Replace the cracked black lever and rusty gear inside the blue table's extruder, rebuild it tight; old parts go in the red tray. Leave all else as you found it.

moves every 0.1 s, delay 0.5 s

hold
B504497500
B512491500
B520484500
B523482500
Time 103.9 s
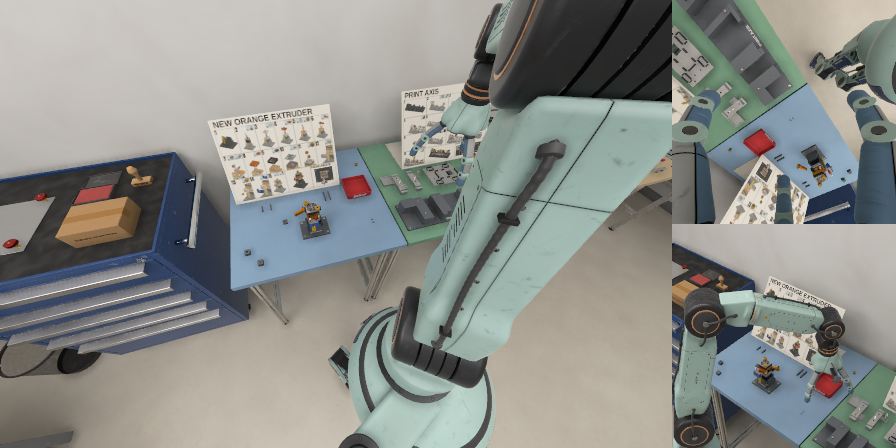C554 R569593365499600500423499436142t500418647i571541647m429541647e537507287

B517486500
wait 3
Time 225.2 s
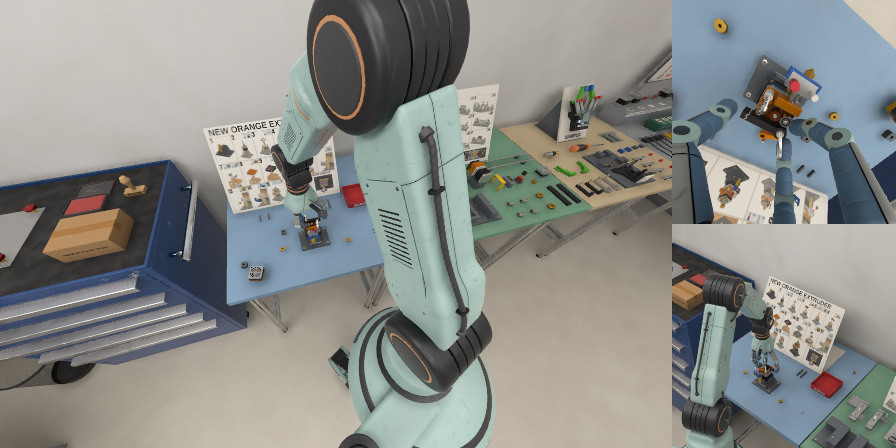C554 R473645352500600500404500470043t500440647i512507647m488507647e508518303

hold
Rt500504499
Rt500506499i499498500m502498500
Rt500507500i499497500
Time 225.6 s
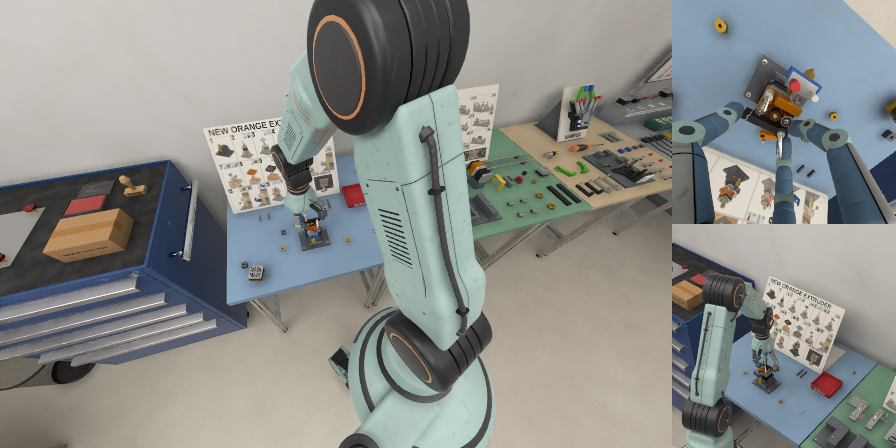C554 R473645352500600500404500470039t500444647i511507647m489506647e508518303

hold
Rt500505501m502498500
hold
R500498500
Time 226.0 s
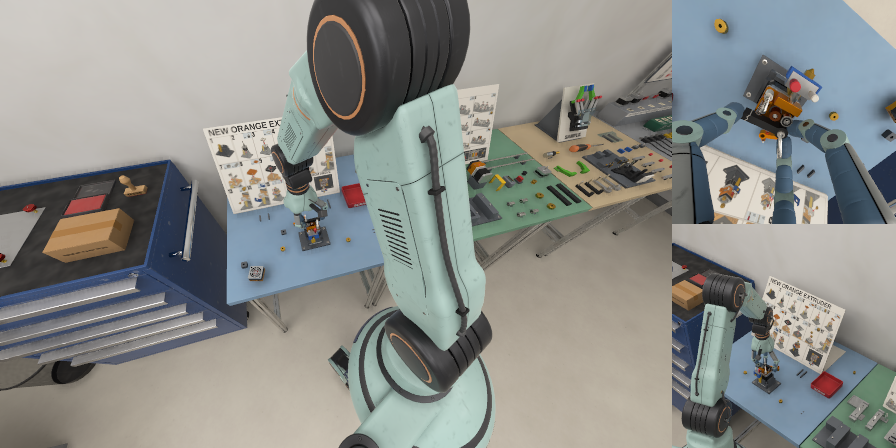C554 R473645352500600500404500470038t500444646i511506648m490506647e508518303

R500495500
R500493500
R500493500
R500493500
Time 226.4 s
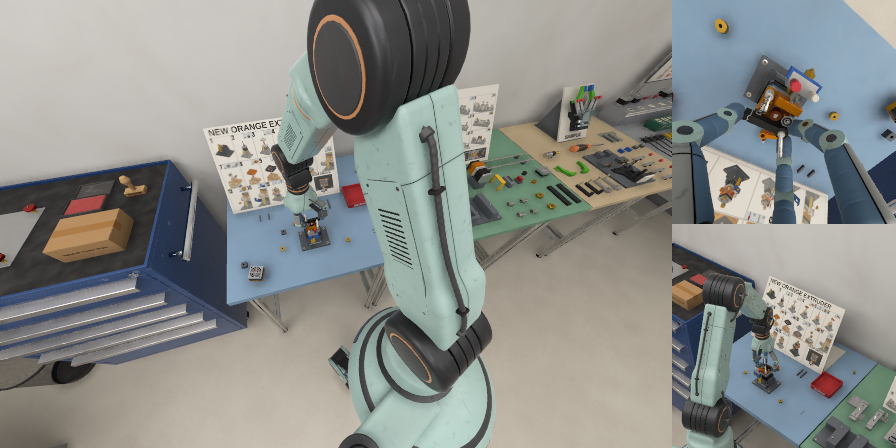C554 R473644352500600500404500470037t500445647i511506648m490506648e509518303

R500492500
R500487500
R500482500
R500481500
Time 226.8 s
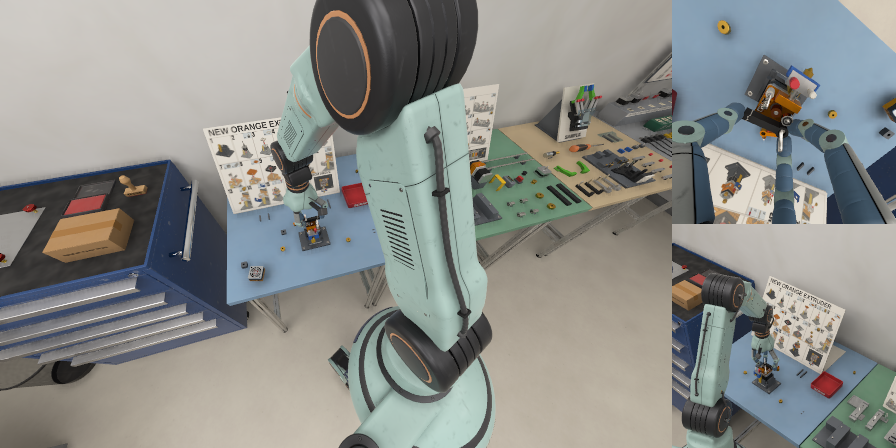C554 R473642352500600500404500470037t500445647i511506649m490506649e509517302

R500482499
R500489500
hold
hold
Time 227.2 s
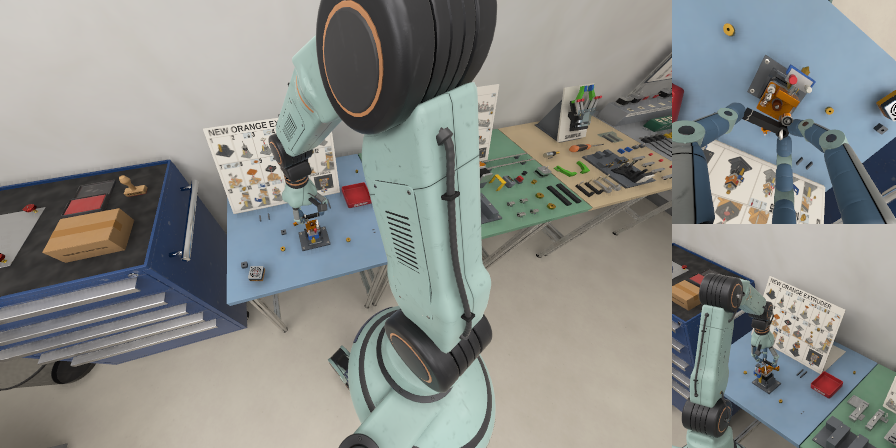C554 R473635352500600500404500470037t500445647i511506649m490506649e512515299

hold
R503498501
R509496504
R520498510
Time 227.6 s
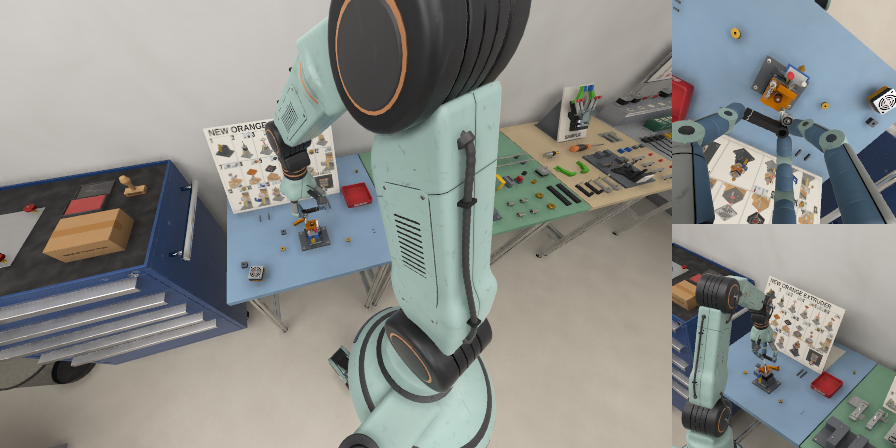C554 R473631352500600500404500470037t500445647i511506649m490506649e513513297

R529502515
R534508517500501499500
R534515517
R530524516501501500500
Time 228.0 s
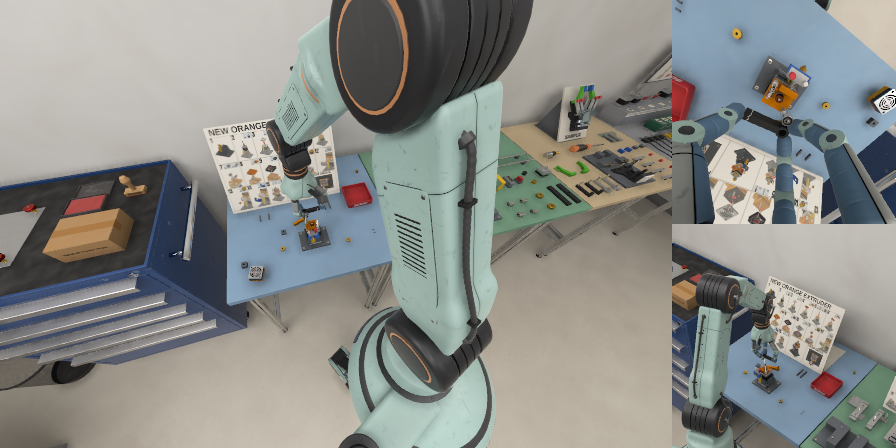C554 R476630353500600500405500470037t500445647i511506649m490506649e514513297

R527530514501501500500
R523535511500501499500
R518537509
R516539508
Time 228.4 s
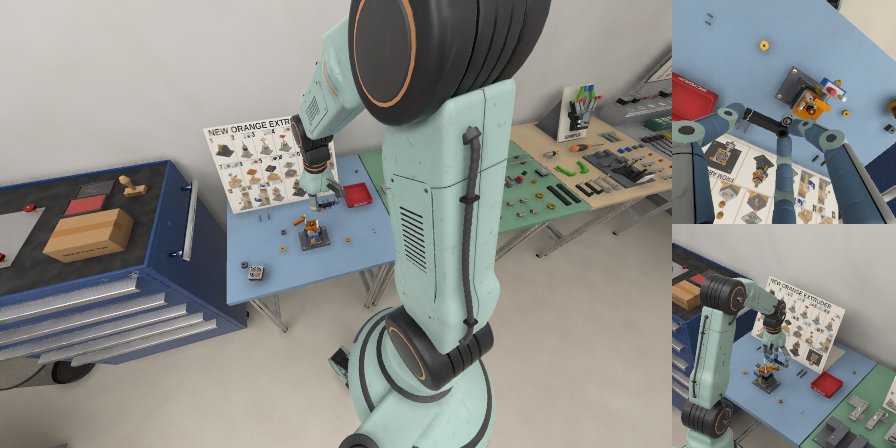C554 R490635361500600500404500471037t500445647i511506649m490506649e517514300

R514537507501501500500
R509531505
R503524502
R500512500
